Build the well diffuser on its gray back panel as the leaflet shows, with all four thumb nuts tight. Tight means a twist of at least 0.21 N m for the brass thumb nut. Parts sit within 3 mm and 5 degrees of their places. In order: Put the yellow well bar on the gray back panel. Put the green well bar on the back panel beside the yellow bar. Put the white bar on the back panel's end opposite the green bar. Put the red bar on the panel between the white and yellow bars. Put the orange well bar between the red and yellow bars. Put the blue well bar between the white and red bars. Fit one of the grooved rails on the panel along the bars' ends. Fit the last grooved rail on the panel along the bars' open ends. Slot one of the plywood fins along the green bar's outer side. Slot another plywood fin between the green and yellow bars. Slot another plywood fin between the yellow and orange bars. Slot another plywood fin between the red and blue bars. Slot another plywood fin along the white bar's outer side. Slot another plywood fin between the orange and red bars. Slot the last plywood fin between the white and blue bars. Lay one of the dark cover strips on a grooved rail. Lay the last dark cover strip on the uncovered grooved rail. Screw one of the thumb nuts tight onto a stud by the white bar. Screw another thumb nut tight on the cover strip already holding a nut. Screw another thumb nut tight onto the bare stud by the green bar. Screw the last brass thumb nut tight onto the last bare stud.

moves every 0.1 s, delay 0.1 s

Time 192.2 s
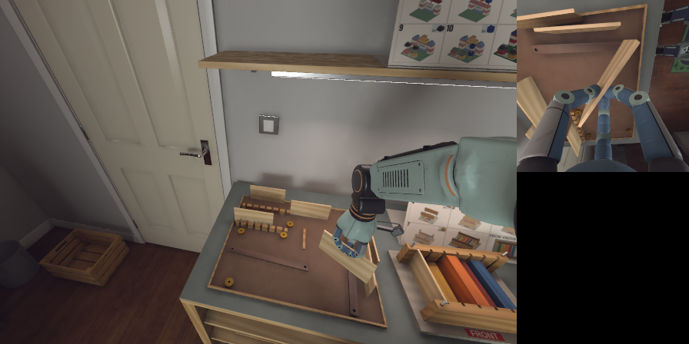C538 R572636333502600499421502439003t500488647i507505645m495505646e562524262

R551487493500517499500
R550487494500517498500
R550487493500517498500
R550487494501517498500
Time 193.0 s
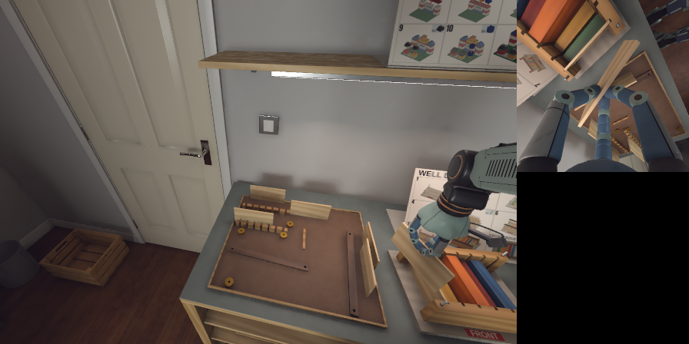C538 R620625327505600499400505492003t500488647i507505645m495505646e576526260

R545500494501515498500
R537507495500512498500
R526514497500509499500
R515517498500506499500t499512494i495494497
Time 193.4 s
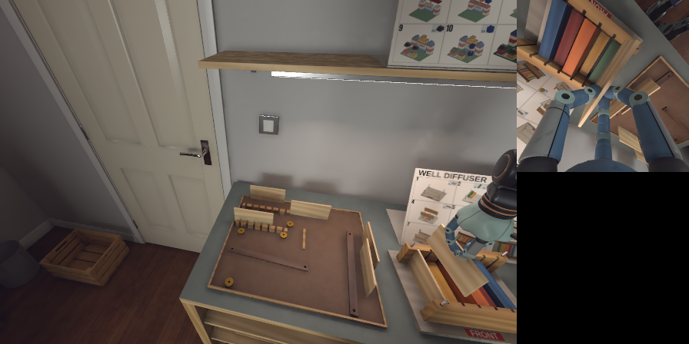C538 R635626325506600498401506510003t500488647i507505645m495505646e584530263

R506514499
R501509500
hold
hold
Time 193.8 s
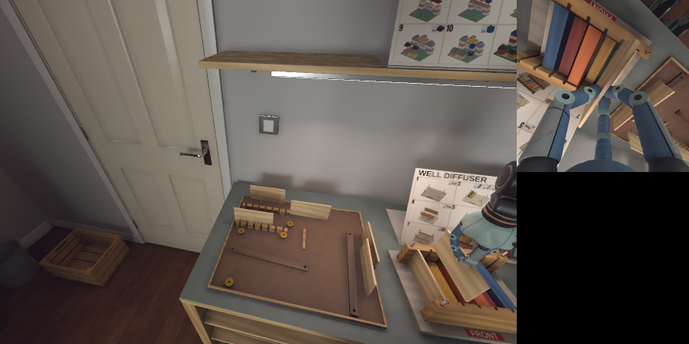C538 R638632325506600498401506513003t500488647i508505646m495505646e585531264

Rt499512494m505491496
hold
hold
R500505500501499499500t500510495i492494494m509493493
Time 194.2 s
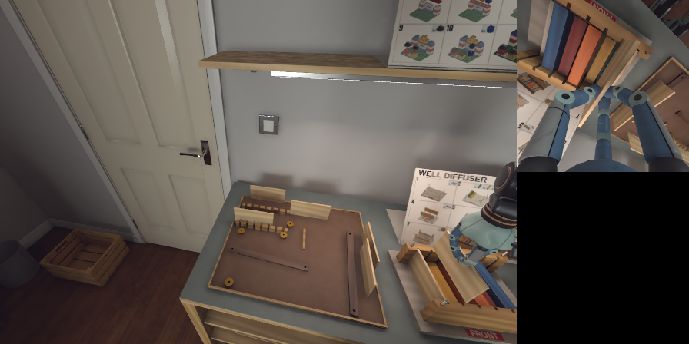C538 R638632325506600498401507513003t500488647i508505646m495505646e585531264

R501510500
R501510500
R501508501
R500507500
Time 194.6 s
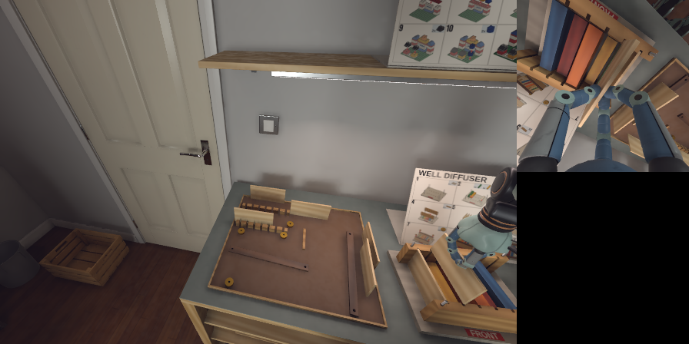C538 R638636325507600499401507513003t500488647i507505645m495505646e586532265

R499506500
R500505500
R500505500
hold
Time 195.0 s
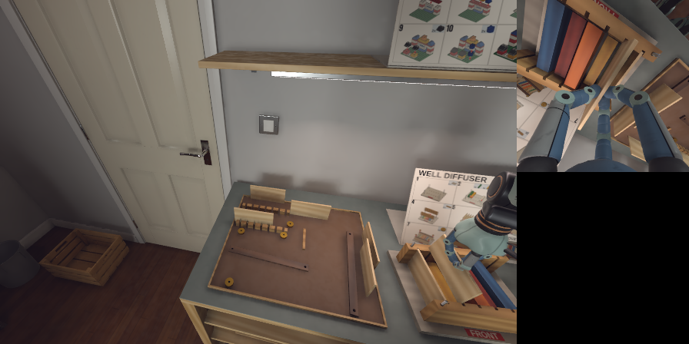C538 R638638325507600499401507513003t500488647i507505645m495505645e587533266

R500501500i492494495m507492495
hold
R500501500
hold
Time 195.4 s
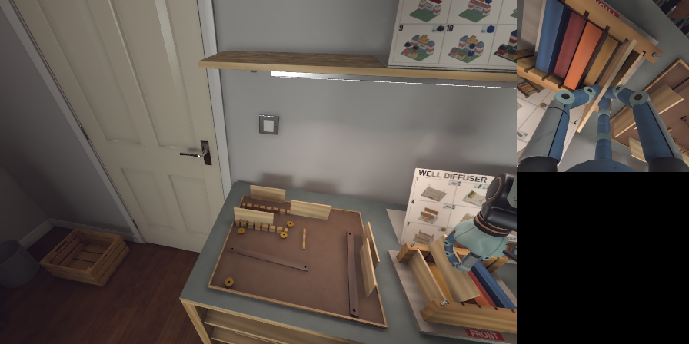C538 R638639325507600499401507513003t500488647i507505645m495505646e587533266

hold
hold
R500495500
R500490500
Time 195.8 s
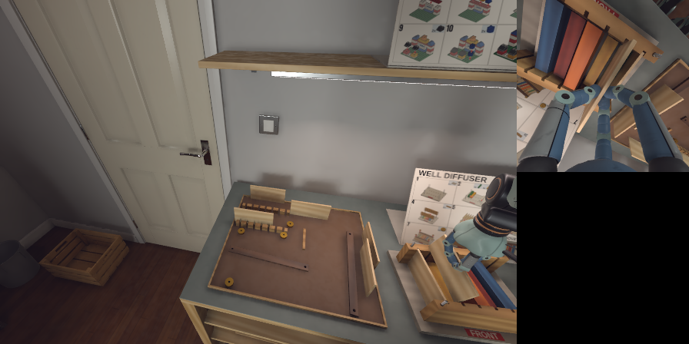C538 R638638325507600499401507513003t500488647i507505645m495505646e586533266

R500488500
R500490500
R500494500
hold
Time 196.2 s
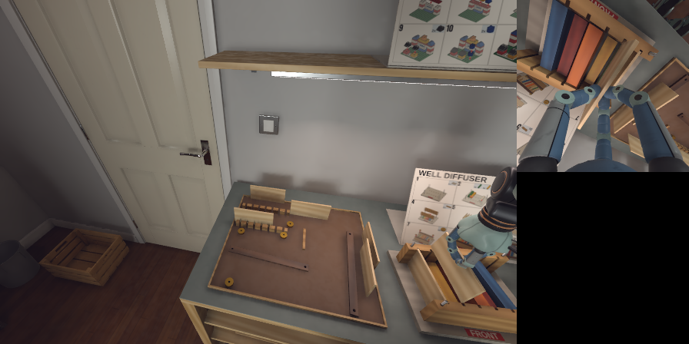C538 R638634325507600499401507513003t500488647i507505645m495505646e586531265

hold
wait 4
R500500500498500500500
R500500501497500500500
R500500501496500500500
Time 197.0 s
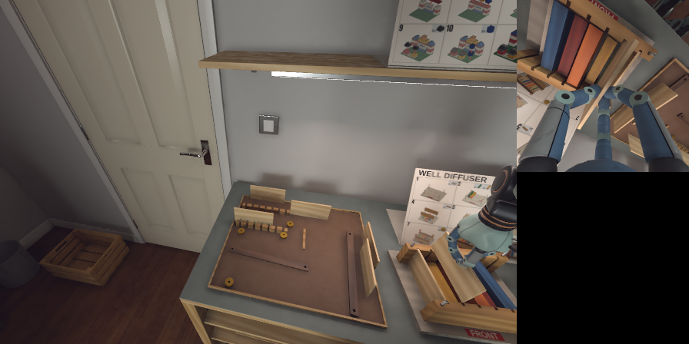C538 R638634325507600497401508512003t500488647i507505645m495505646e586532265

R500501501495500500500
R500501501496500500500
R500500500497500500500
R500500500
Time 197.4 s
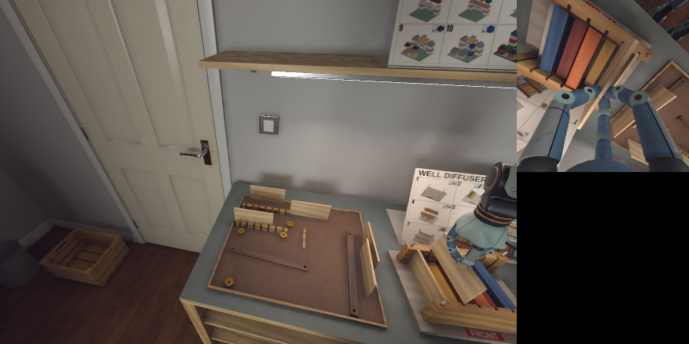C538 R638634325507599491401508512003t500488647i507505645m495505646e587534268

hold
R500500500
hold
Rt500511494m506492495
hold
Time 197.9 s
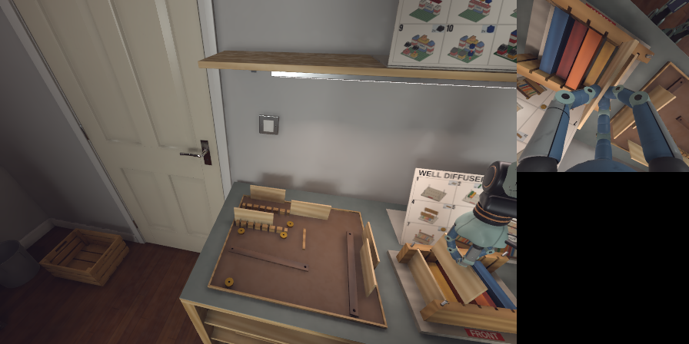C538 R638634325507599490401508512003t500488647i507505645m495505646e587534268

hold
R500503500t500510495m509493494
R500506500
R500507500
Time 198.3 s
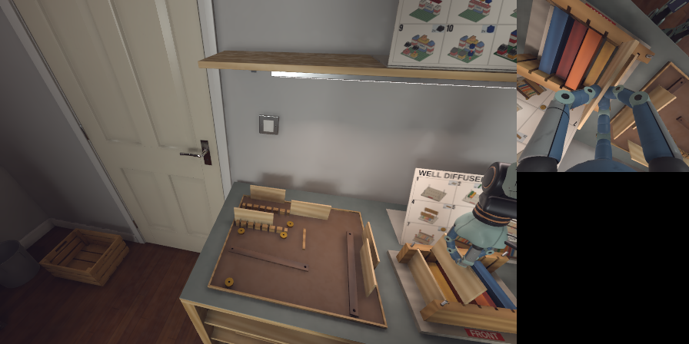C538 R638635325507599490401508512003t500488647i507505645m495505646e587535268

R500506500
R500505500
R500505500
hold
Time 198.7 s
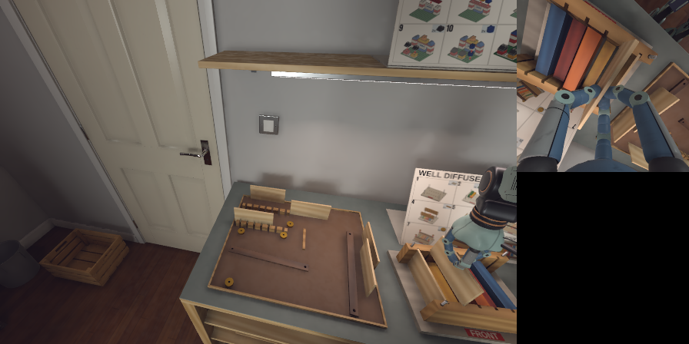C538 R638638325507599490401508512003t500488647i507505645m495505646e588535269

hold
hold
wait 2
R500507500
R500515500
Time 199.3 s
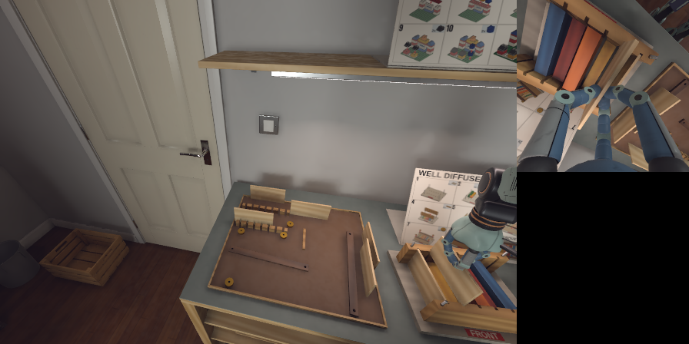C538 R638639325507599491401508512003t500488647i507505645m495505646e588536270

R500522500
R500525500
R500526500
R500524500
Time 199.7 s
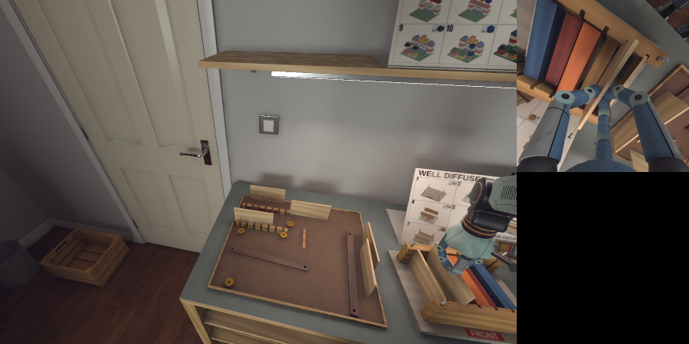C538 R638650325507599490401508512003t500488647i507505645m495505646e590539273

R500518500
R500513500
R500508500
R500506500
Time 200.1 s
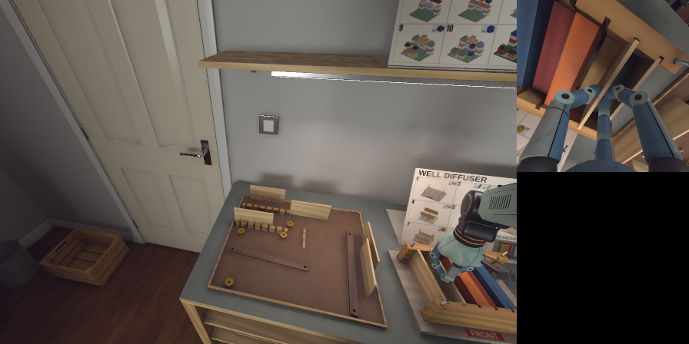C538 R638656325507599490401508512003t500488647i507505645m495505646e592542275

hold
R500501500
hold
hold
hold
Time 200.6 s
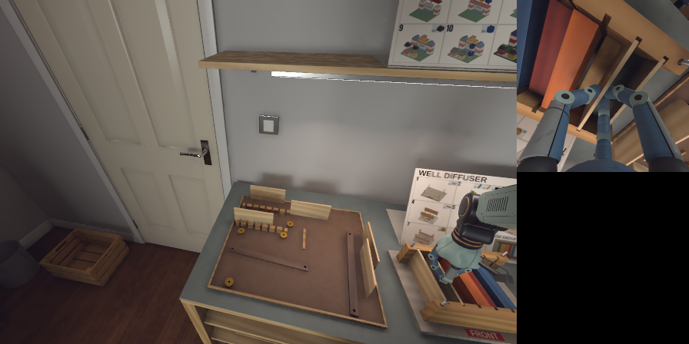C538 R638657325507599490401508512004t500487647i507506645m495506646e592542275

Rt500505498i496497498m504496497
Rt500499500i499500500m501500500
Rt500498500i502501500m498501500
Rt500496500i504502500m496502500
Rt500495499i505502500m492503500
Ri505502501m492503500
Ri504501501
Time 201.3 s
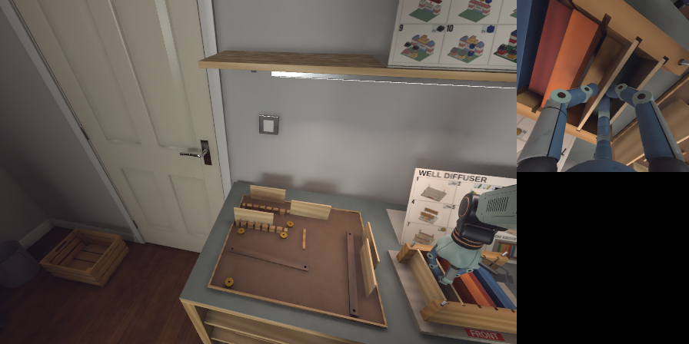C538 R638657325507599490401508512016t500482646i512508646m487509646e592542275

Rt500500501i503501501m496501501
R500498500t500501501
R500494500t500501500
R500490500
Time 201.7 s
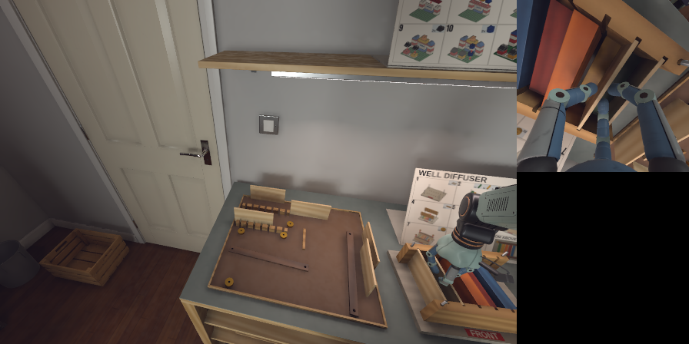C538 R638655325507599490401508512019t500483647i514509646m485509647e592542275

R500488500
R500483500
R500477500i501500500
R490477501500501500500
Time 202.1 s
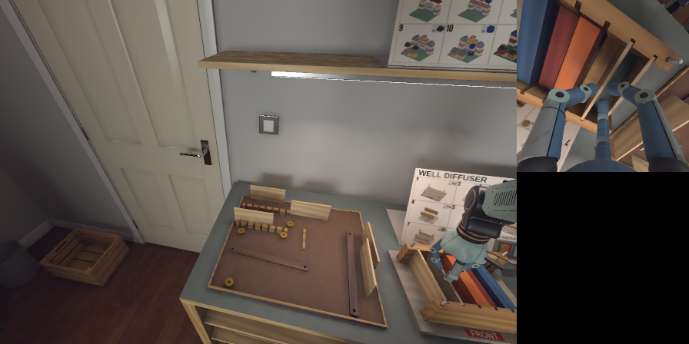C538 R638647325507599491401509512019t500483647i515509646m485509647e590539272

R473483505502502501500
R459490508502503502500
R452496509502504502500
R449499510503504503500
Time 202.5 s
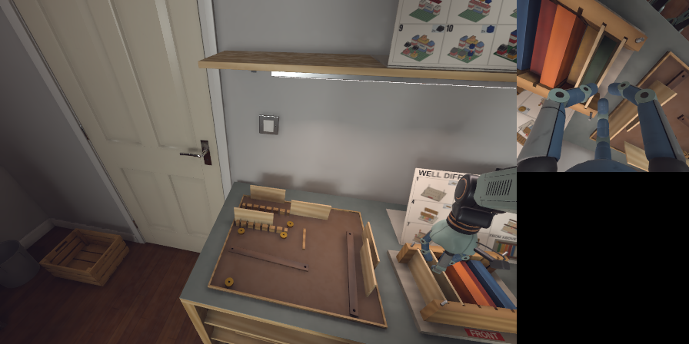C538 R620643329505600494402506517020t500483647i515509646m485509647e582533270

R449500511504504503500
R451501510503504503500
R455503508502504503500
R461505507502504503500
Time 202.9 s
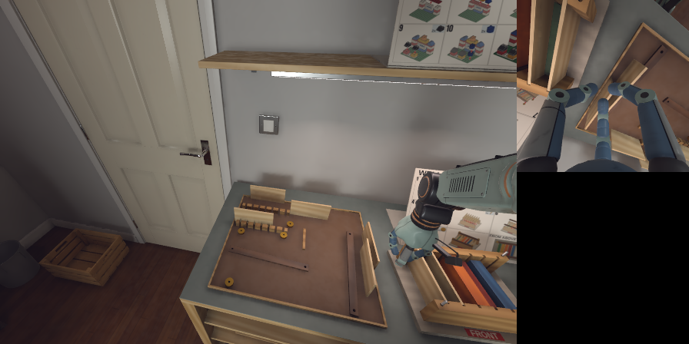C538 R601644332502600497403502523020t500483647i515509646m485509647e573530268

R469507506502503502500
R479508504
R488508503501501501500
R495506501
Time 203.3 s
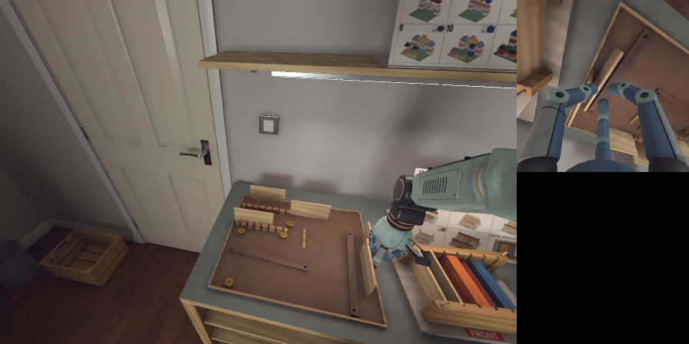C538 R591647334500600499403500526020t500483647i515509646m485509647e570530270

R499503500
hold
hold
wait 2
R500507501
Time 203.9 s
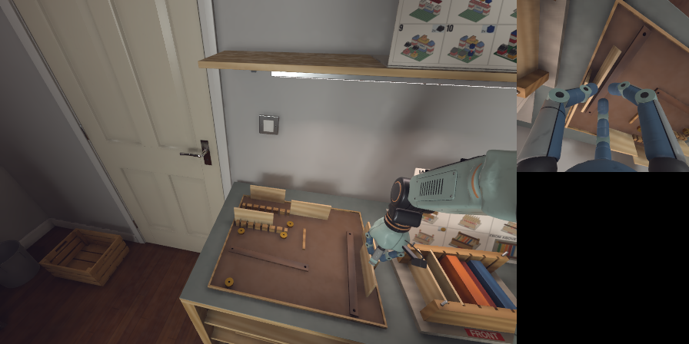C538 R590648334500600500403500526020t500483647i515509646m485509647e570530270

R500515502
R499519502
R499519501
R500515501
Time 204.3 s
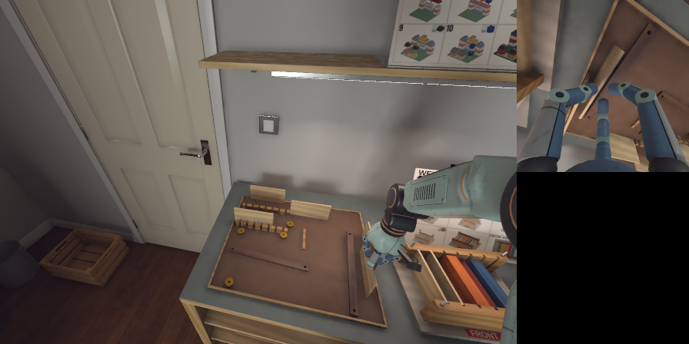C538 R590655335500600499403500526020t500483647i515509646m485509647e571533274

R500512500
R500508500
R500506500
hold
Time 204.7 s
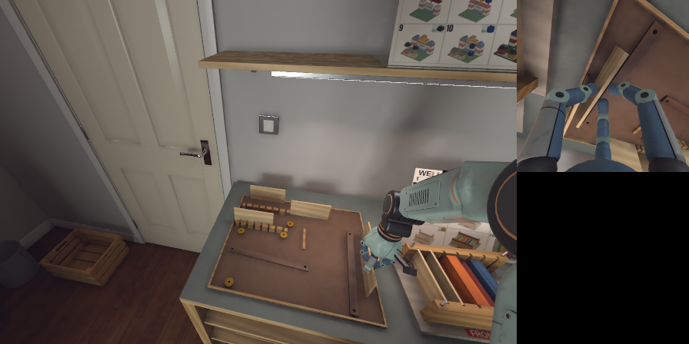C538 R590660335500600499403500526020t500483647i515509646m485509647e572535276

R500501500
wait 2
Rt500505500i496498500m505497500
hold
Rt500505500m505497500
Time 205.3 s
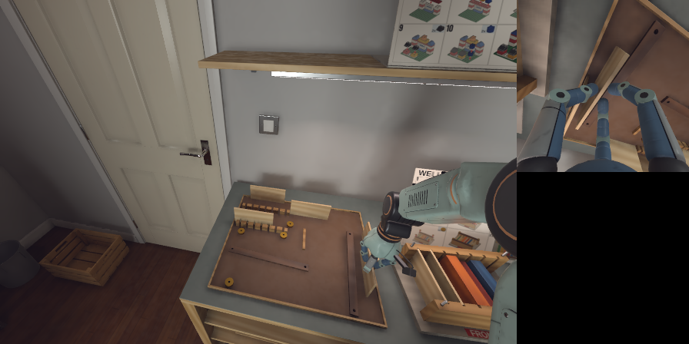C538 R590660335500600500403500526013t500486647i513508646m487508647e572535276

Rt500505500i496498500m505497499
Rt500500499i496497500m505496499
Rt500500499i500499500m505496499
Rt500499499m505496499
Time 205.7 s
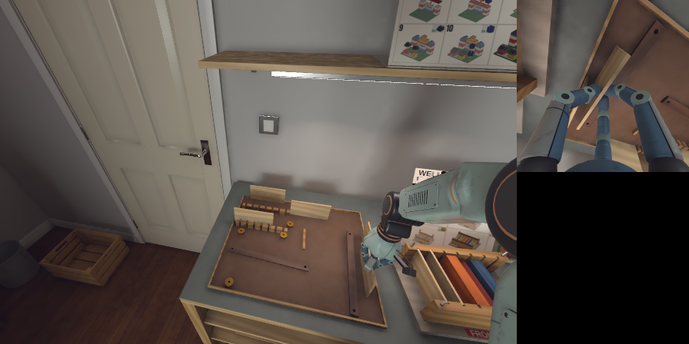C538 R590660335500600500403500526008t500486647i510506647m492505647e572535276

Ri502501500m505496500
Rt500504498i495497498m504497497
Rt500508497i490494496m507495495
Rt500510495i487493493m509493492
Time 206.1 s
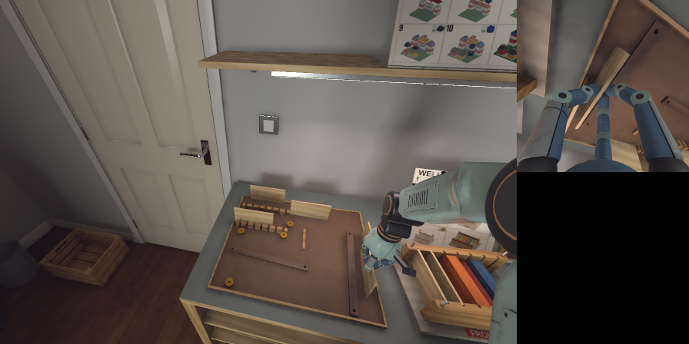C538 R590660335500600500403500526004t500486647i509505646m495504646e572535276

Ri491494495
R500498500t500509496i491494494
R500494500m508494494
R500489500
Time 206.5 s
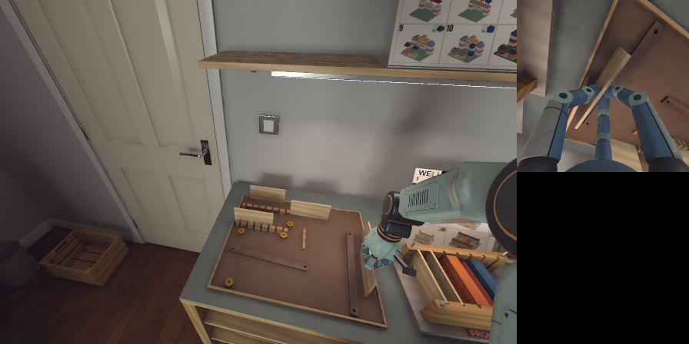C538 R590658335500600500403500526003t500487646i507505645m495504646e572535276

R500484500
R500478500
R500471500
R501464499
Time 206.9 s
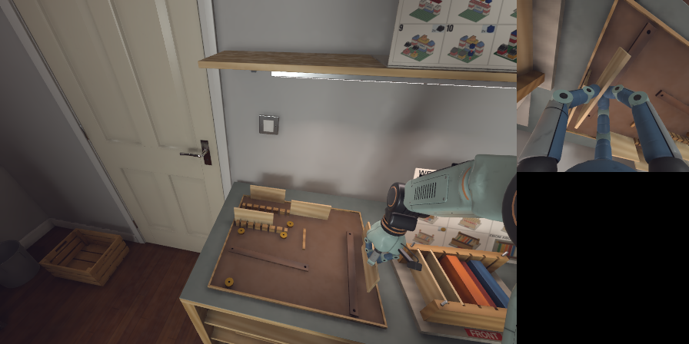C538 R590647335500600500403500526003t500487646i507505645m495504646e570531271

R503458499
R512457497500499500500
R526463493500498500500
R538473490499498499500
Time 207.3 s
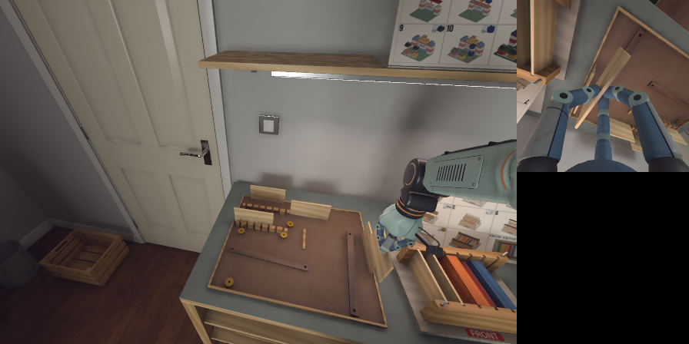C538 R596631333500600500403500525003t500487646i507505645m495504646e570525262

R544483488499497498500t500509496m508495495
R547491487499497498500
R549496487500497498500m509493494
R549500487500497498500
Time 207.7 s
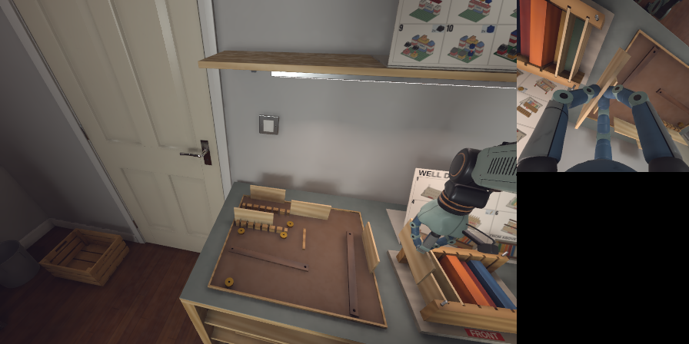C538 R617626328502600500402502520003t500487646i507505645m495505646e576526260

R548501488499497498500
R546503488499497498500
R543504488500497498500
R537505490500497498500
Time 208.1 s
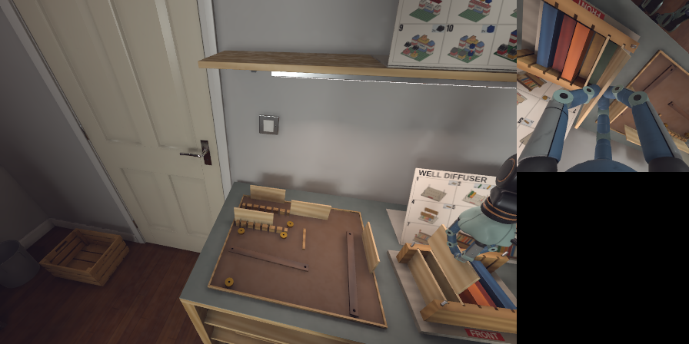C538 R637627323504600499401504516003t500487646i507505645m495504646e584529261

R530506492
R521507495500499499500
R511508497500499499500
R504506499
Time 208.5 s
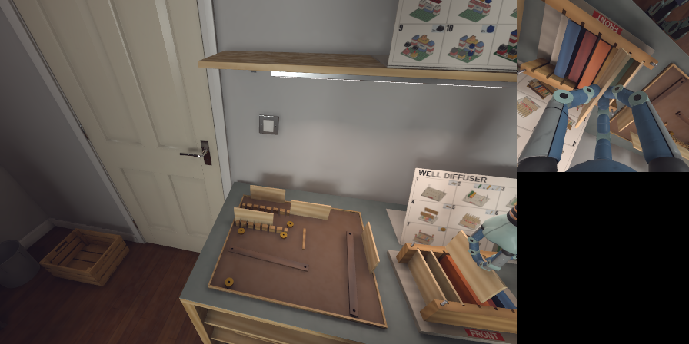C538 R647630320505600499401505513003t500487646i507505645m495504646e589532263

hold
hold
R500500500
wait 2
R500503499501500501500
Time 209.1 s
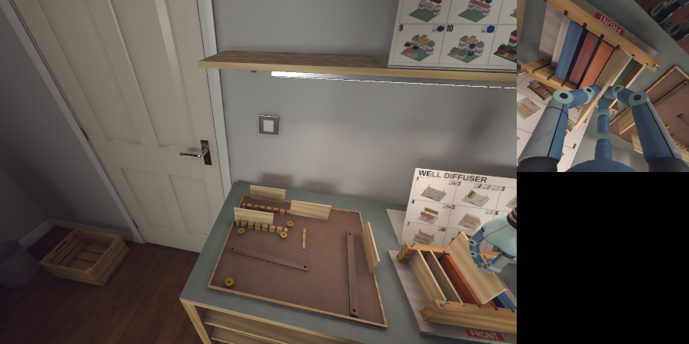C538 R647631320505600499401505513003t500487646i507505645m495504646e589532263

R501506499502499502500
R501508499503499502500
R501508499502499502500
R500507499501499501500
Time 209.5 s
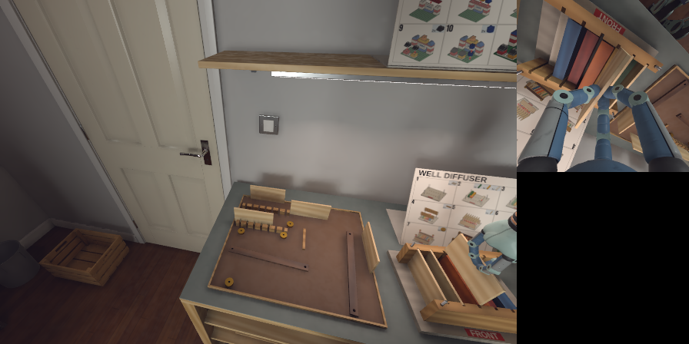C538 R647634320503600502401502512003t500487646i507505645m495504646e591533263

R500505500
R500504500
R500505500
R500506500
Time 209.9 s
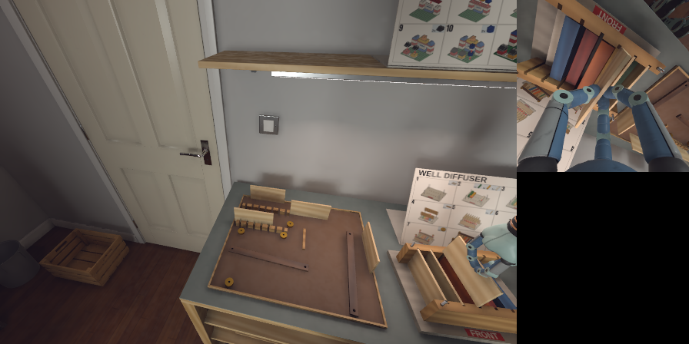C538 R647636320502600503401502512002t500487646i507505645m495504646e591533263

R500507500
hold
R499504500
hold
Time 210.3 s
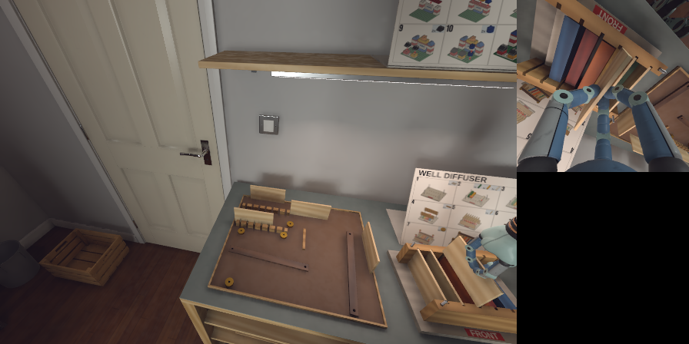C538 R648637320502600503401502512002t500487646i506505645m495504645e592533263

hold
hold
R500499500
R500496500
R500494500
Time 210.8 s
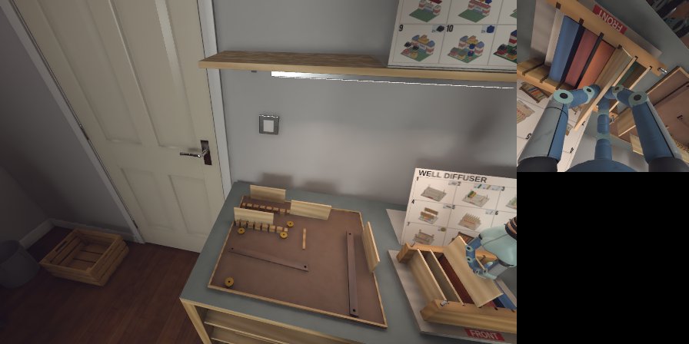C538 R647636320502600503401502512002t500487647i506505645m495504645e591533263

R500493500
hold
hold
hold
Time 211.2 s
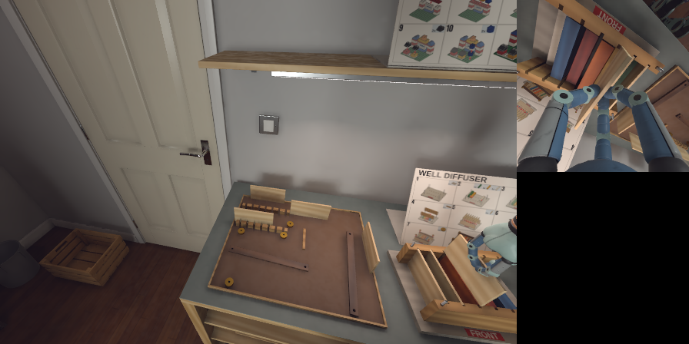C538 R647634320502600503401502512002t500487647i506505645m495504645e591533262

hold
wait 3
R499502500502500501500
R499504500503500501500
R500504500502500501500
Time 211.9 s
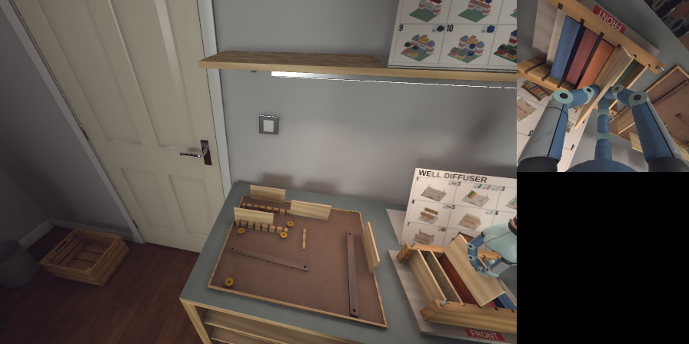C538 R647635320501600505401501512002t500487647i506505645m495504645e591533262

R500504500501500501500
R500504500
R500505499
R500505499
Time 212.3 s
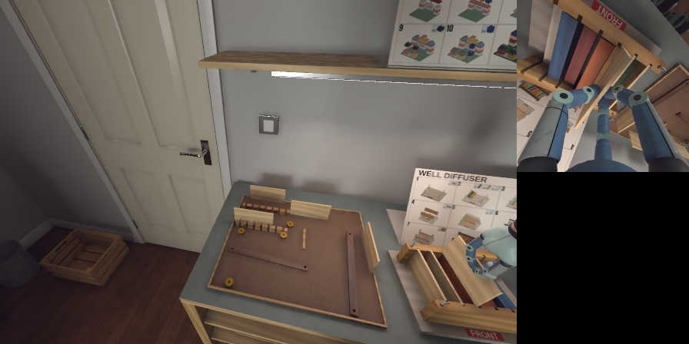C538 R647637320500600506401500512002t500487647i506504645m495504645e592533262

R500506500
R500506500
hold
hold
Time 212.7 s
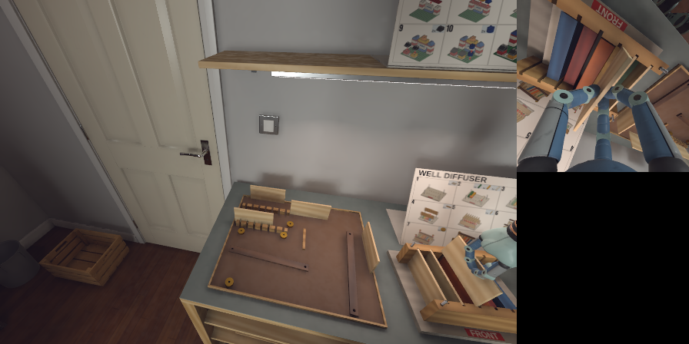C538 R647638320501600506401500512002t500487647i506504645m495504645e592533263

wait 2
R500499500
R500495500
R500493500
R500493500
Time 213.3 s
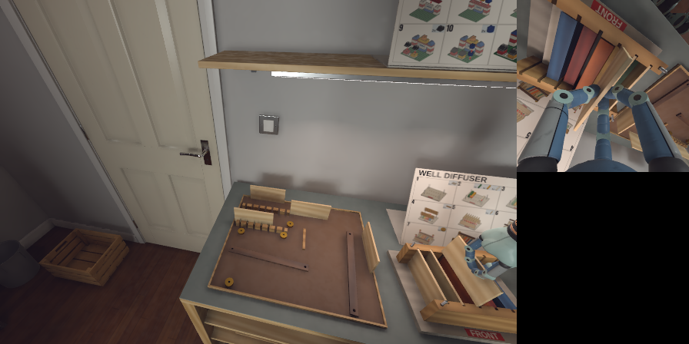C538 R647637320500600506401500512002t500487647i506504645m495504645e591533262

hold
hold
hold
hold
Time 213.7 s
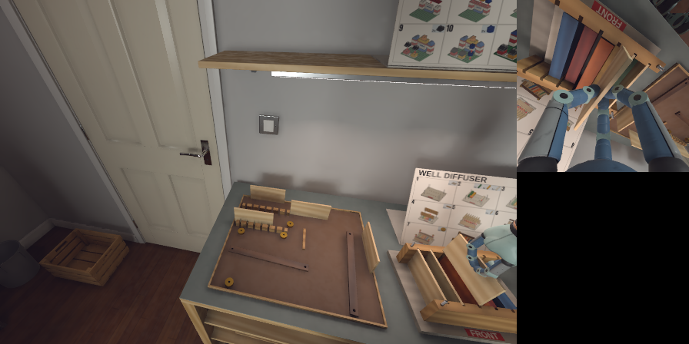C538 R647635320501600506401500512002t500487647i506504645m495504645e591532262

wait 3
R500501500501500498500
R500502500501500496500
R500502499501500494500
R499503499501500494500
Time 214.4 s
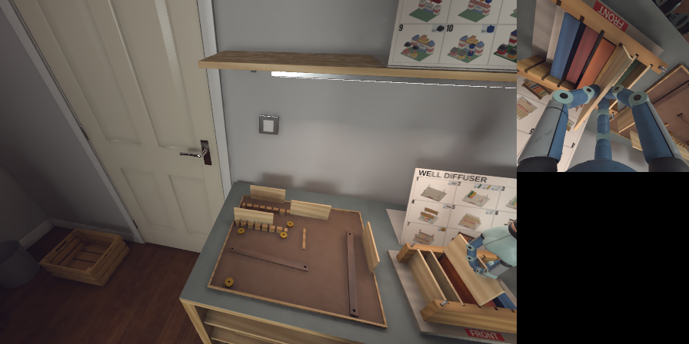C538 R647636320506600507401505512002t500487647i506504645m495504645e590531261

R499504500
R500505501500500498500
R500506500
R500506500
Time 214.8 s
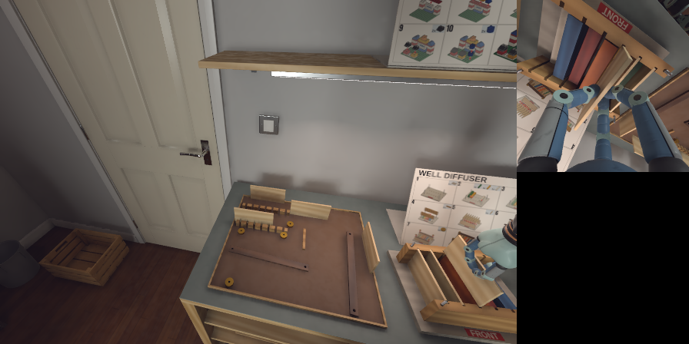C538 R647638320510599508401509512002t500487647i506504645m495504645e589531261

R500505500
R500504500
hold
R500501500
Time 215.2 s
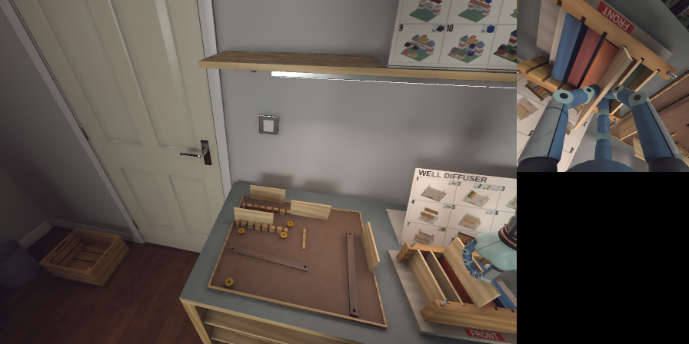C538 R647640320510599508401509512002t500487647i506504645m495504645e589532262

hold
hold
hold
R500505500
R500511500
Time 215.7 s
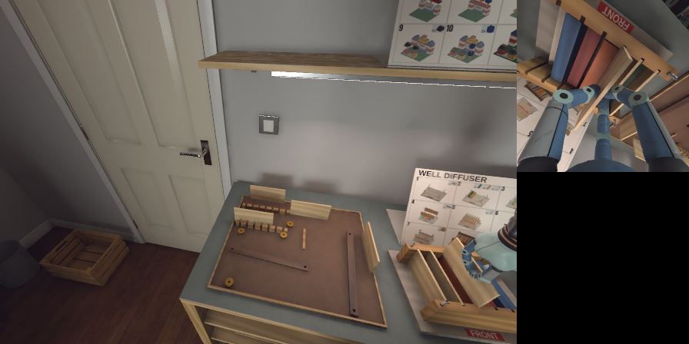C538 R647641320510599508401509512002t500487647i506504645m495504645e590532262

R500517500
R500520500
R500519500
R500516500
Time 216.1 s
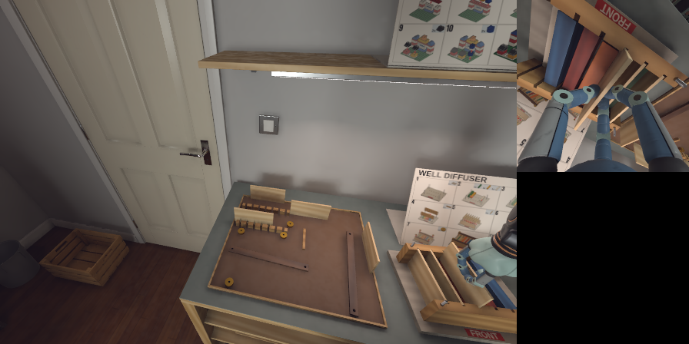C538 R647649320510599508401509512002t500487647i506504645m495504645e592535265

R500512500
R500508500
R500506500
R500505500
